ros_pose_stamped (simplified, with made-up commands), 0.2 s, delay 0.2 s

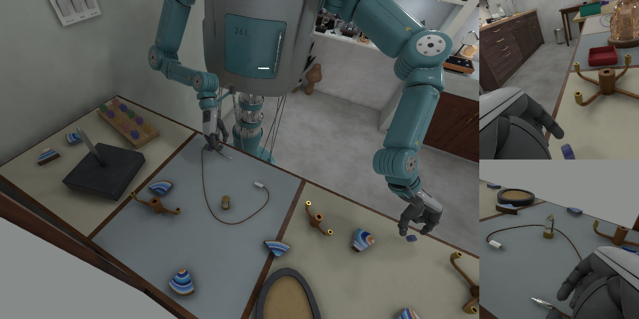R 393 -28 851, 6 50 -87, 99 -13 0, 7, tips 18 31 106, 18 63 108, 6 43 74. L 573 546 875, 45 14 -88, 29 -96 0, 25, tips 15 -19 124, 15 -75 125, 7 -44 74. Base. Camera 895 113 1415, -63 -10 -77, -23 97 6
right_pose: {position: {x: 0.3933, y: -0.0284, z: 0.8507}, orientation: {x: -0.724, y: -0.639, z: -0.194, w: 0.172}}
right_gripper: {position: 0.0069}
right_thumb: {thumb_x: 0.0178, thumb_y: 0.0310, thumb_z: 0.1064}
right_index: {index_x: 0.0180, index_y: 0.0626, index_z: 0.1080}
right_middle: {middle_x: 0.0058, middle_y: 0.0433, middle_z: 0.0741}
left_pose: {position: {x: 0.5730, y: 0.5459, z: 0.8747}, orientation: {x: -0.961, y: -0.140, z: -0.237, w: 0.037}}
left_gripper: {position: 0.0255}
left_thumb: {thumb_x: 0.0149, thumb_y: -0.0190, thumb_z: 0.1242}
left_index: {index_x: 0.0153, index_y: -0.0751, index_z: 0.1252}
left_middle: {middle_x: 0.0066, middle_y: -0.0439, middle_z: 0.0737}
base: {forward: 0.0000, left: 0.0000, turn_left: 0.000}

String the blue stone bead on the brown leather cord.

right_pose: {position: {x: 0.4001, y: -0.0240, z: 0.8427}, orientation: {x: -0.724, y: -0.639, z: -0.194, w: 0.172}}
right_gripper: {position: 0.0074}
right_thumb: {thumb_x: 0.0178, thumb_y: 0.0308, thumb_z: 0.1067}
right_index: {index_x: 0.0180, index_y: 0.0625, index_z: 0.1079}
right_middle: {middle_x: 0.0057, middle_y: 0.0434, middle_z: 0.0743}
left_pose: {position: {x: 0.5712, y: 0.5551, z: 0.8660}, orientation: {x: -0.961, y: -0.140, z: -0.237, w: 0.037}}
left_gripper: {position: 0.0185}
left_thumb: {thumb_x: 0.0159, thumb_y: -0.0270, thumb_z: 0.1232}
left_index: {index_x: 0.0163, index_y: -0.0681, index_z: 0.1242}
left_middle: {middle_x: 0.0066, middle_y: -0.0440, middle_z: 0.0737}
base: {forward: 0.0001, left: 0.0000, turn_left: 0.000}
